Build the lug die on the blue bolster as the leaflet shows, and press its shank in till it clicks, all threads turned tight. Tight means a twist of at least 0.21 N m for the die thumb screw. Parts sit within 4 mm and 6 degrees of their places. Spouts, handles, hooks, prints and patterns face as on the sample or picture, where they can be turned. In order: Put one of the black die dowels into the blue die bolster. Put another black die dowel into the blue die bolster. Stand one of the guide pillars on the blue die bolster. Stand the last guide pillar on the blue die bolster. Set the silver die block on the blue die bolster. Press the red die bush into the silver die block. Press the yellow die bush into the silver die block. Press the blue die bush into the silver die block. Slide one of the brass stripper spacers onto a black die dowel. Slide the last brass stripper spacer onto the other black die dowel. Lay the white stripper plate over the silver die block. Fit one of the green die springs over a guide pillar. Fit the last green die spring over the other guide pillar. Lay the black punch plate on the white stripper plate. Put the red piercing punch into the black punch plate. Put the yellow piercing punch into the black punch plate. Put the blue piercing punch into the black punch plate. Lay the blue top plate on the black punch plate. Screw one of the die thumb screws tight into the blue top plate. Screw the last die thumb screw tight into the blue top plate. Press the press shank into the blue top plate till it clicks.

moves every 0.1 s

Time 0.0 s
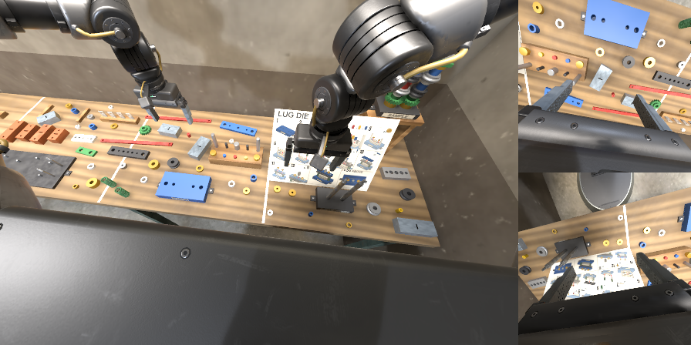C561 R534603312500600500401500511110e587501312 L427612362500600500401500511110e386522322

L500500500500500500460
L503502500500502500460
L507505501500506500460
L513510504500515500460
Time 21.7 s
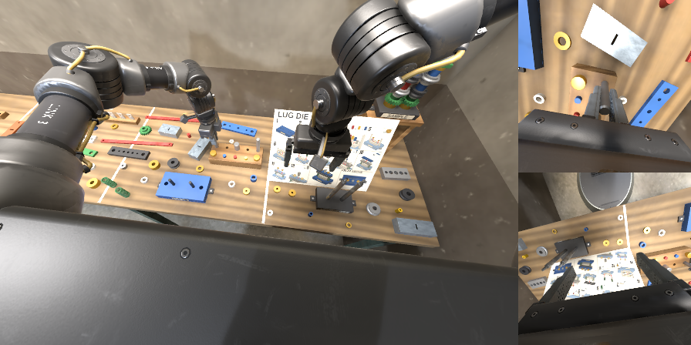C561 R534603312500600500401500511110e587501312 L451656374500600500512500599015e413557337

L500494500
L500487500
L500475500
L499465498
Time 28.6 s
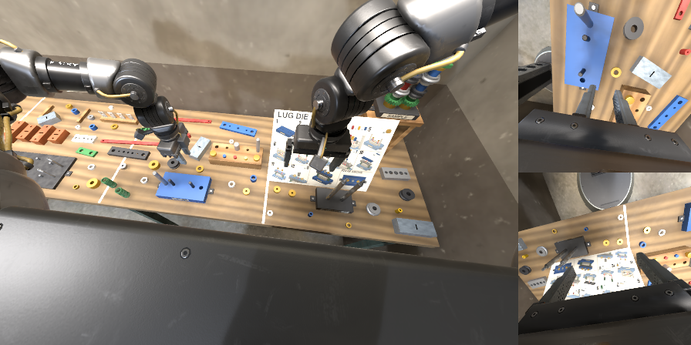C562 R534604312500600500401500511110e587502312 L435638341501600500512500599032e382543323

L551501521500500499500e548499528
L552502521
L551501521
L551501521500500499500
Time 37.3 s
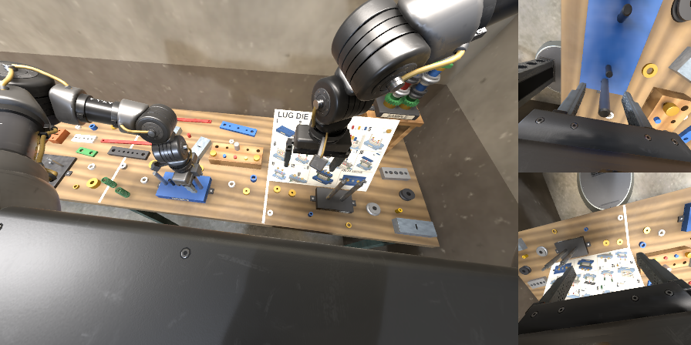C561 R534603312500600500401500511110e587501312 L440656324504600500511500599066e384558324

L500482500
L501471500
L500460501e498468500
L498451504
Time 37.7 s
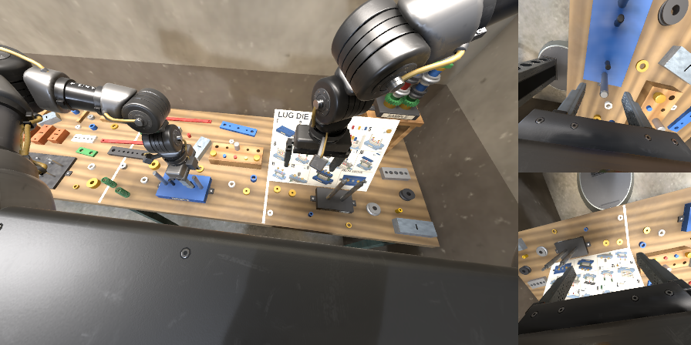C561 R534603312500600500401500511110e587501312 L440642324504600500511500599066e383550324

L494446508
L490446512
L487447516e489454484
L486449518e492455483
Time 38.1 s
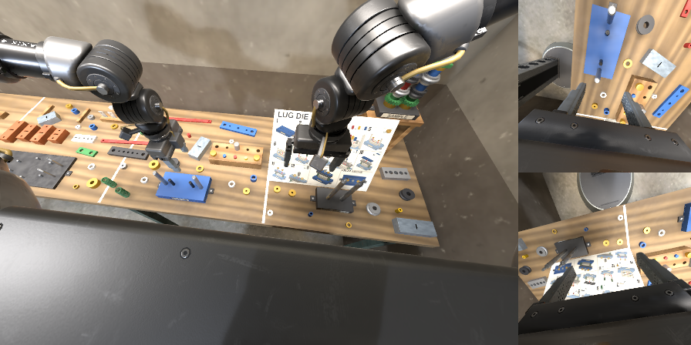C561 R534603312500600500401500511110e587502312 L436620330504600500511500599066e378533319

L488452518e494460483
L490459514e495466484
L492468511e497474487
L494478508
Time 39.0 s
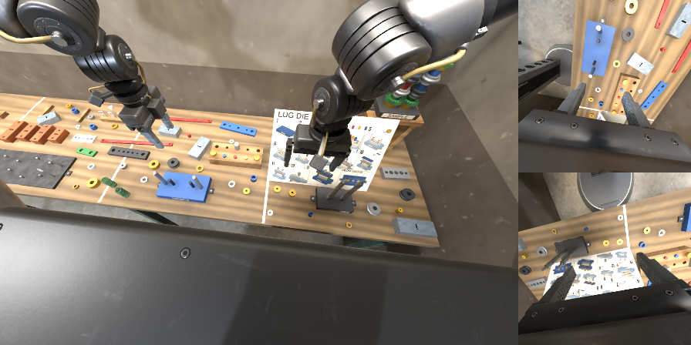C561 R534603312500600500401500511110e587501312 L431602336504600500511500599066e376516311

hold
B500500497
B500500490
B500500482
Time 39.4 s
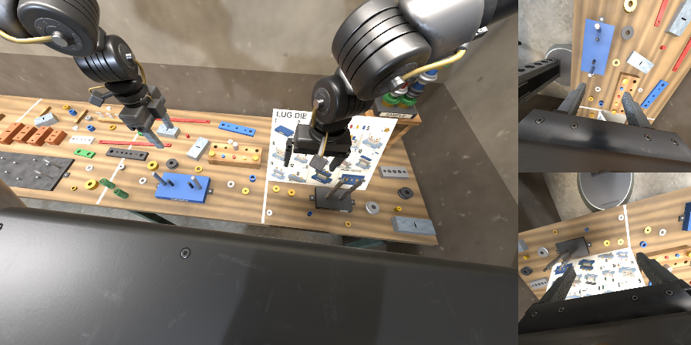C561 R534603312500600500401500511110e587501313 L431602336504600500511500599066e375516310

B500500474
L502499500 B500500468
L502499500 B500500461
R501500499 B500500454
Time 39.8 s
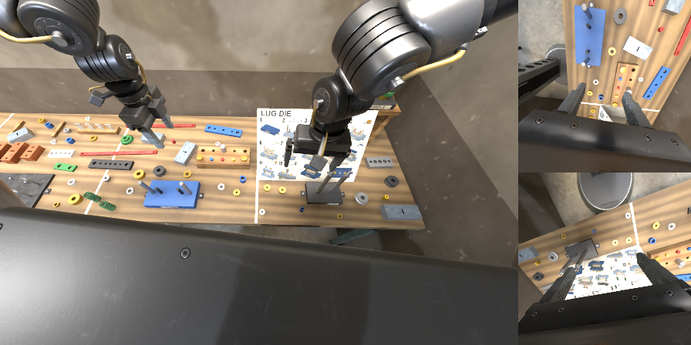C561 R534603312500600500401500511110e585501313 L431602336504600500511500599066e374516309

R501500499 L501500500 B500500448
B500500443
B500500437
B500500432
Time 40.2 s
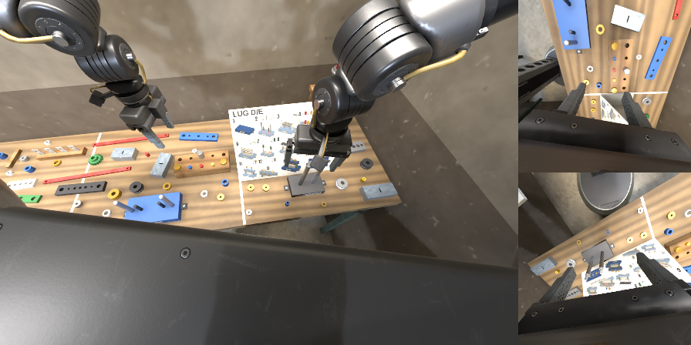C561 R534603312500600500401500511110e585501314 L432602336504600500511500599066e374516308

L501499500 B500500428
B500500424
B500500420
L501500500 B500500418
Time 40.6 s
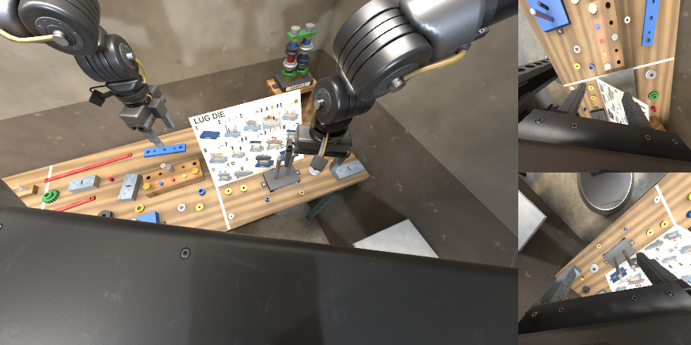C561 R534603312500600500401500511110e584501314 L432602336504600500511500599066e373516307

B500500417
B500500415
R501500499 B500500413
B500500413
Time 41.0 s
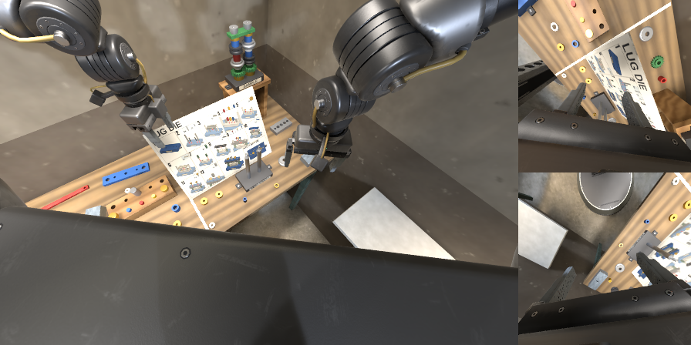C562 R534603312500600500401500511110e584501315 L432602336504600500511500599066e373516307

B500500413
B500500416
B500500417
B500500419
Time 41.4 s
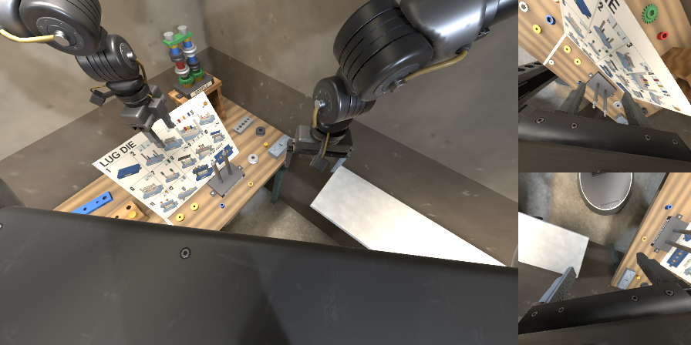C562 R534603312500600500401500511110e584501314 L432602336504600499511500599066e373516308

B500500422
B500500425
R500499500 B500500430
B500500434
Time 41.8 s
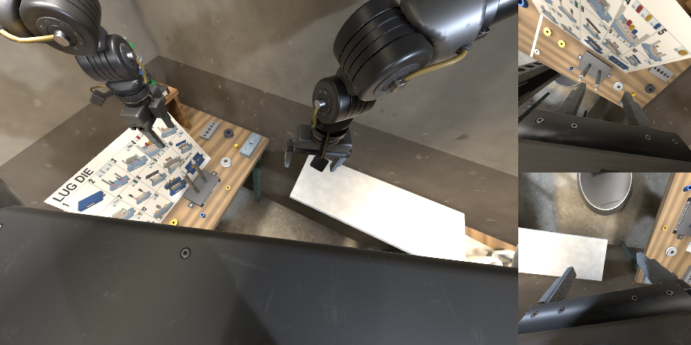C562 R534603312500600500401500511110e587501312 L432602336504600499511500599066e376516311

B500500439
L499500499 B500500445
B500500452
R499500500 B500500458
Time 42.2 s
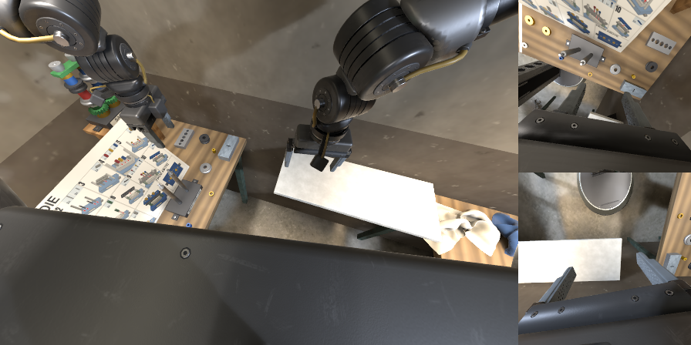C561 R534603312500600500401500511110e586501313 L431602336504600500511500599066e374516309

B500500464
L499500499 B500500471
B500500478
B500500486
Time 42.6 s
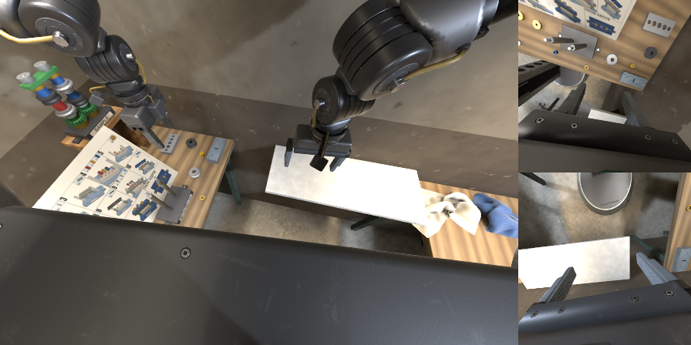C561 R534603312500600500401500511110e586501312 L431602336504600500511500599066e375516311

R498500500 L498499499 B500500493
hold
L499500500
hold
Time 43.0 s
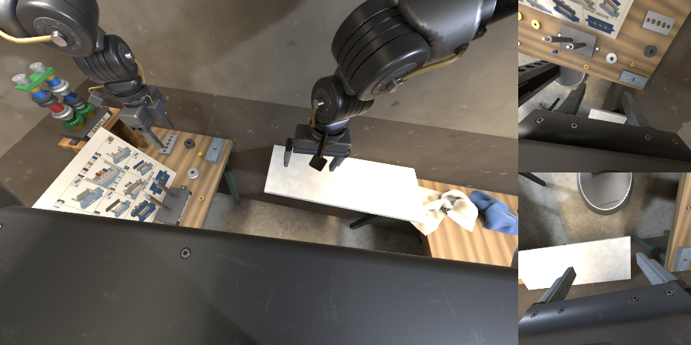C561 R534603312500600500401500511110e587501312 L431602336504600500511500599066e376516311

hold
hold
L498503503500497500500
L494508506500492500500
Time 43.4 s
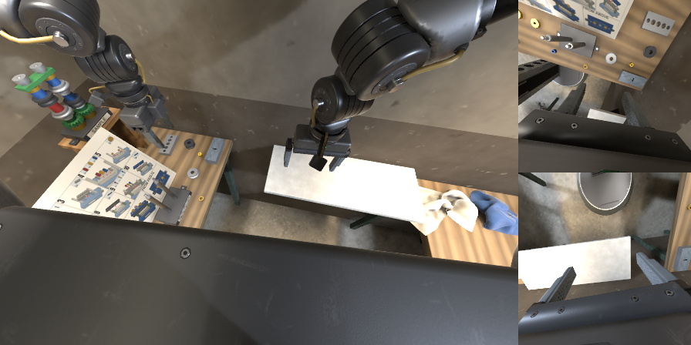C561 R534603312500600500401500511110e586501312 L430603337504600500509500600066e375517311

L489516512499482500500
L485522517499473501500
L480529523499467501500
L477533527499466501500
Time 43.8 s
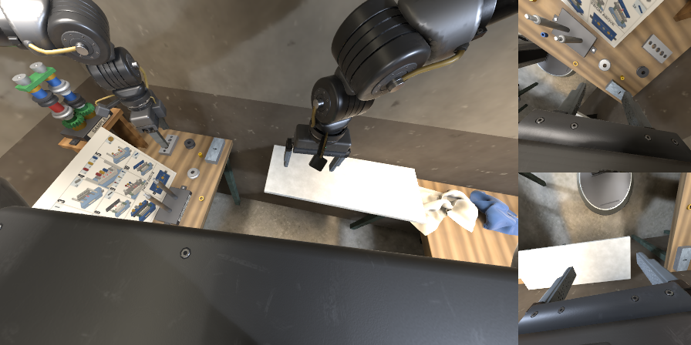C561 R534603312500600500401500511110e587501312 L425611343503600499476501597066e374523313

L475536529500466501500e500520506
L475537530500467501500
L475537530500467501500
L475537530500467501500
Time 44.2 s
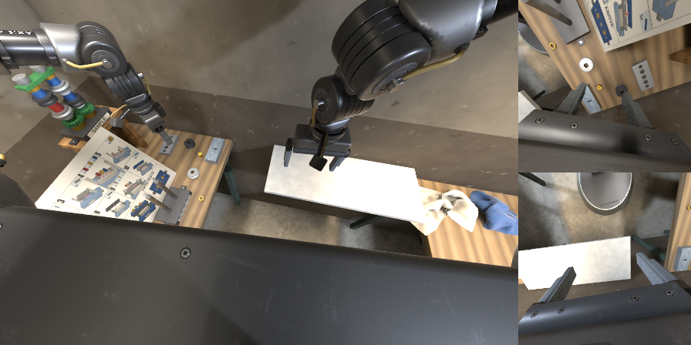C561 R534603312500600500401500511110e587501312 L413628357502600499430502571066e375532316

L475536530500467501500
L475537530500467501500
L476537530501467501500
L476536530501468501500
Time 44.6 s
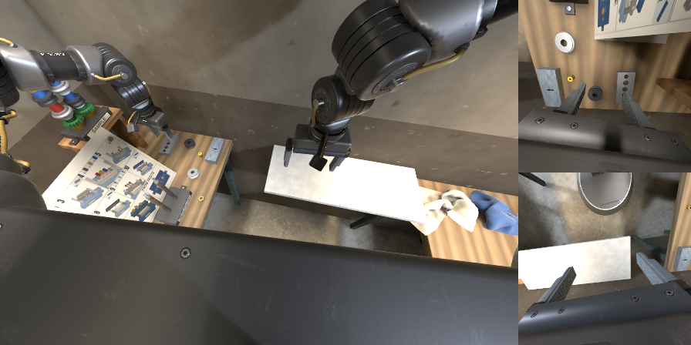C561 R534603312500600500401500511110e587501312 L403643369501600499405501532066e378543320

L476536530501476501500
L477535529501485501500e523525516
L479531526501493501500
L483525522
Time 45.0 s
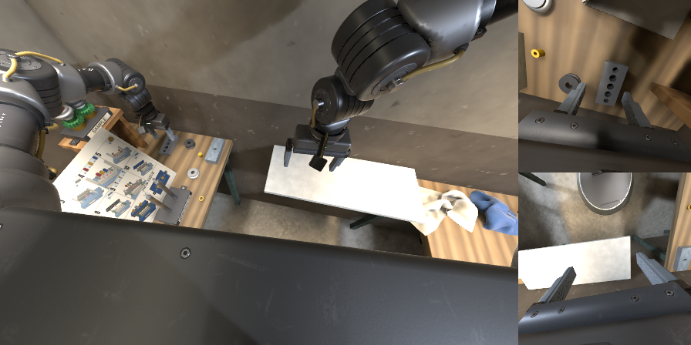C562 R534603312500600500401500511110e587501312 L394657379500600500401500512066e387554326

L489518515
L493511510
L497504506
L499501502
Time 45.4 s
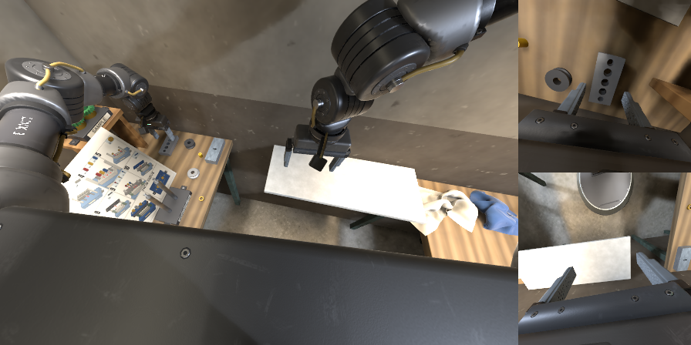C561 R534603312500600500401500511110e587501312 L391662383500600500401500512066e393560329

hold
hold
L500505499
L500512498500501500500
L500521496
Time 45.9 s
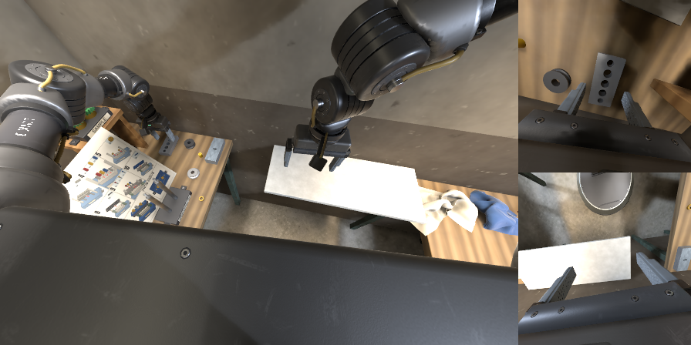C561 R534603312500600500401500511110e587502312 L391663383500600500401500513066e393562329

L501525496
L500523498
L500516499
L500508500
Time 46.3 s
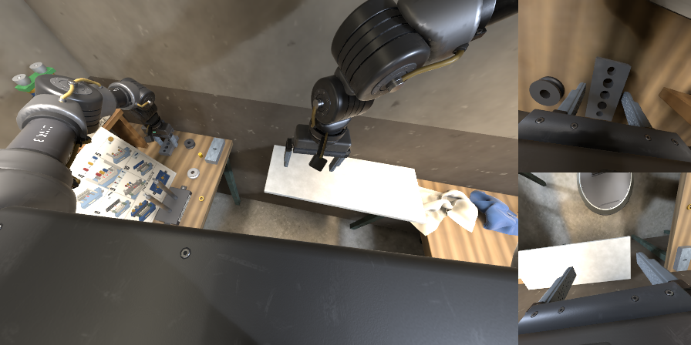C561 R534603312500600500401500511110e587501312 L391673382500600500401500513066e396569329

hold
L500500499
hold
hold
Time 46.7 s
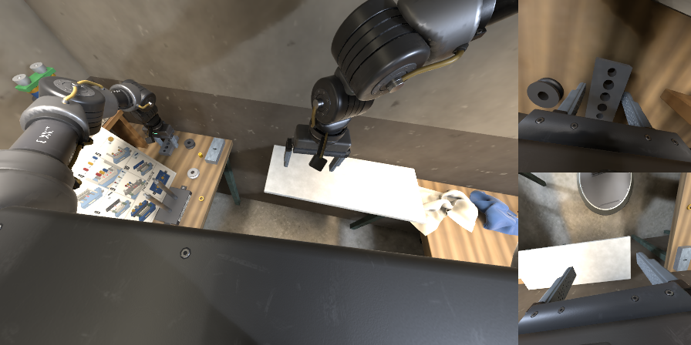C561 R534603312500600500401500511110e587502312 L391673382500600500401500513066e396569329

L500500500500500500460
L500500500500500500460
L500500500500500500460
L500499500500500500460
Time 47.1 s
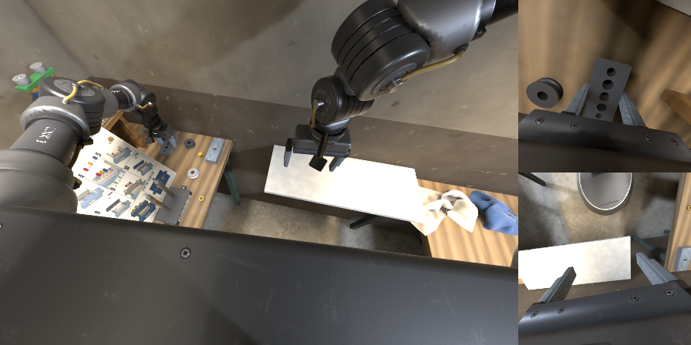C561 R534603312500600500401500511110e587501312 L391673382500600500401500513052e396569329

L500499500500500500490
L500499500500500500490
L500496500500500500490
L500491500
L500480500
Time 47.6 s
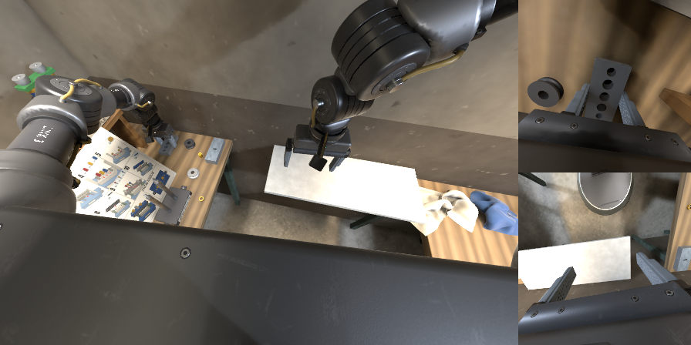C562 R534603312500600500401500511110e587501312 L391673381500600500401500513052e396568328

L501468499
L502455496
L503447493
L505443489
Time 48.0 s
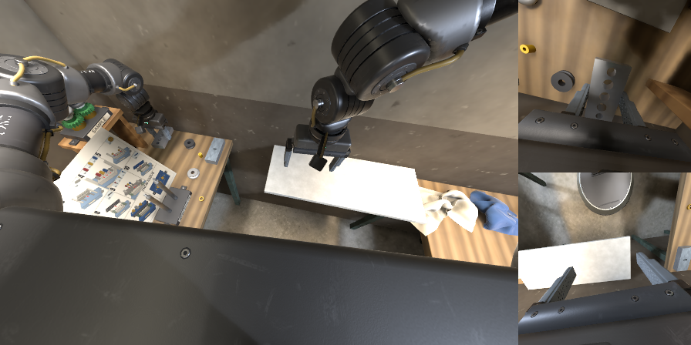C562 R534603312500600500401500511110e587501312 L391654380500600500401500513052e388557326

L506445484
L509447478
L511450472
L514455465
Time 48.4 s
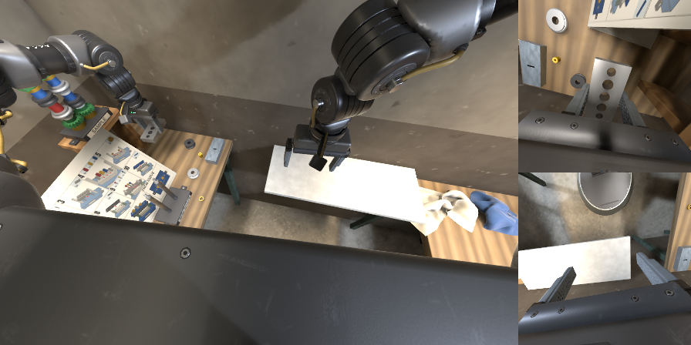C562 R534603312500600500401500511110e587501312 L395634371500600501401499513052e377543318

L515461460e476478476
L516465456e480476477
L517468454e482477477
L517471458e485477479
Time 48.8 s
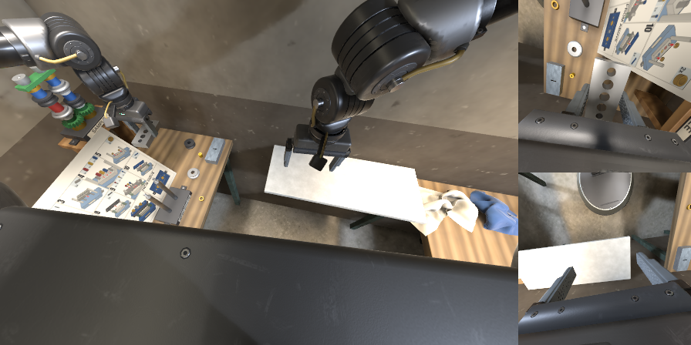C562 R534603312500600500401500511110e587501312 L400623356500600501401499513052e367534308

L515476463e489482483
L511480471e494486488
L508486480
L505491489
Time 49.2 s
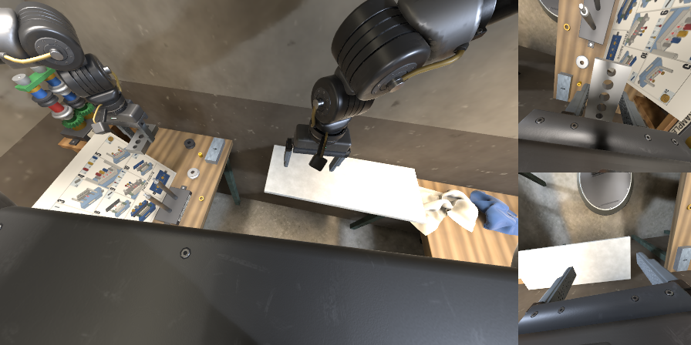C561 R534603312500600500401500511110e587501312 L405615343500600501401500514052e364529303

L502496495
hold
hold
hold
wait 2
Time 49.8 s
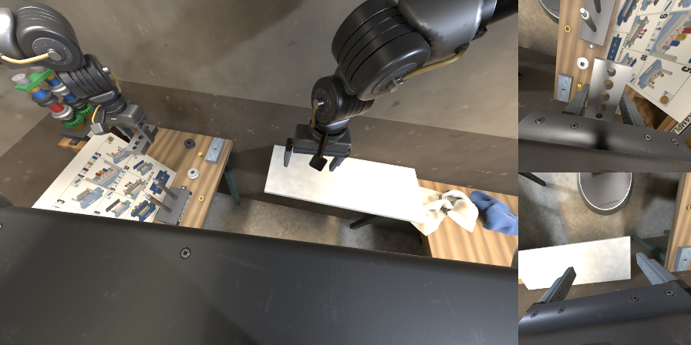C562 R534603312500600500401500511110e587501312 L405615342500600500401500513052e363528302

L502496499
L503496499
hold
hold
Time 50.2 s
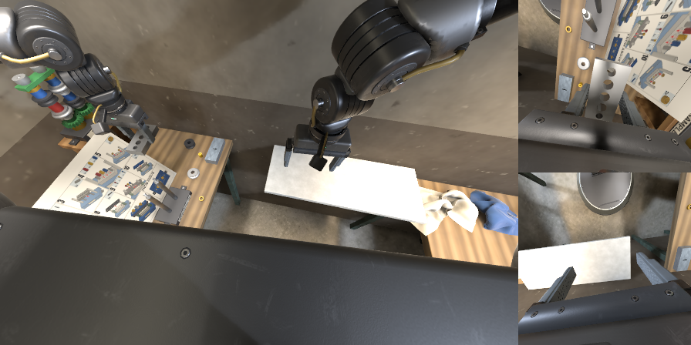C562 R534603312500600500401500511110e587501312 L406614342500600500401500514052e364528303

hold
hold
B497500500
B491500500
B484500501
